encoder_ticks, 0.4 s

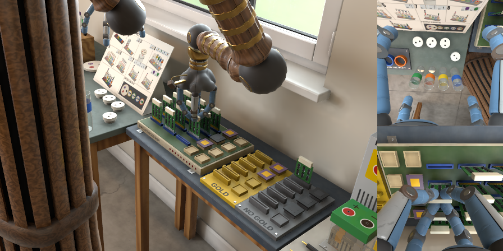R joints 42 35 -97 92 35 -87 28, 556 -59 93, 0 0 -100, 89 45 0, 13, tips 0 -17 178, 15 -2 178, -2 15 178, -15 2 178. L joints -47 43 84 111 -44 -107 67, 597 347 297, 3 2 -100, 49 -87 0, 195, tips 0 110 179, 110 0 179, 0 -110 179, -110 0 179. Torso joints 592. Base. Camera -545 -709 791, 74 45 -50, 55 -84 5
2526,2450,941,3092,2444,1054,2370,13,0,-17,178,15,-2,178,-2,15,178,-15,2,178,1508,2532,3001,3307,1544,828,2809,195,0,110,179,110,0,179,0,-110,179,-110,0,179,592,0,0,2048

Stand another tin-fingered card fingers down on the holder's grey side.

2528,2452,944,3105,2446,1044,2372,0,0,17,151,-30,1,138,1,-31,136,29,-2,138,1507,2532,3002,3308,1544,827,2809,195,0,110,179,110,0,179,0,-110,179,-110,0,179,592,0,0,2048
